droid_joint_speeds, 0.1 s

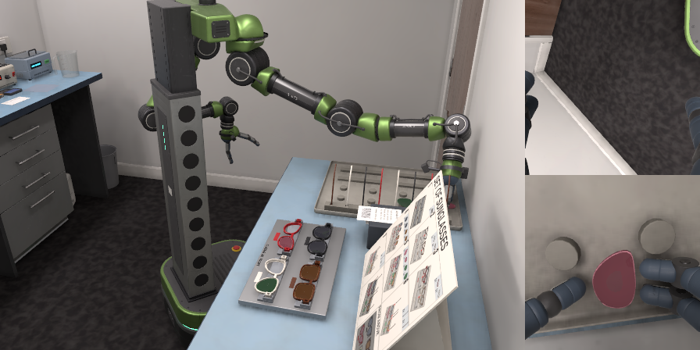R joints 52 63 36 -40 -94 -99, 455 -818 906, 0 0 -100, 74 67 0, 41, tips 0 -30 130, 12 29 131, -12 29 130. L joints -3 -46 143 0 -104 -12, 235 191 743, 51 -16 -84, -82 20 -53, 126, tips 0 75 145, 12 -74 147, -12 -74 147. Torso joints 514. Base. Camera -600 -1721 1652, 39 81 -44, 90 -45 -2

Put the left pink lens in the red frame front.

[0.01, 0.00, -0.01, 0.00, 0.01, 0.00, 0.67, 0.000, 0.000, 0.000, 0.000, 0.000, 0.000, 0.000, 0.000, 0.000, -0.01, 0.00, 0.00, 0.00, 0.00, 0.01, 0.00, 0.000, 0.000, 0.000, 0.000, 0.000, 0.000, 0.000, 0.000, 0.000, 0.000, 0.000, 0.000, 0.00]
